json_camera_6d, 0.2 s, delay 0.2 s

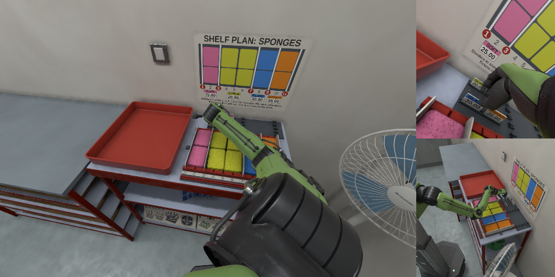R 39 -109 874, 8 44 89, 16 -89 42, 13, tips 15 31 124, 23 60 125, 6 60 125, -10 41 65. Base. Head -49 46. Camera 617, 0 -70 -72
{"arm": {"position": [0.039, -0.109, 0.874], "rotation": [-0.983, -0.111, 0.148, 0.164, -0.892, 0.421], "gripper": 0.013, "thumb": [0.015, 0.031, 0.124], "index": [0.023, 0.060, 0.125], "middle": [0.006, 0.060, 0.125], "ring": [-0.010, 0.041, 0.065]}, "base": [0.000, 0.000, 0.000], "head": [-0.851, 0.798]}

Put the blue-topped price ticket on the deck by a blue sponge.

{"arm": {"position": [0.040, -0.103, 0.882], "rotation": [-0.983, -0.118, 0.142, 0.168, -0.891, 0.422], "gripper": 0.013, "thumb": [0.015, 0.032, 0.124], "index": [0.024, 0.061, 0.125], "middle": [0.006, 0.061, 0.125], "ring": [-0.010, 0.040, 0.066]}, "base": [0.000, 0.000, 0.000], "head": [-0.850, 0.798]}
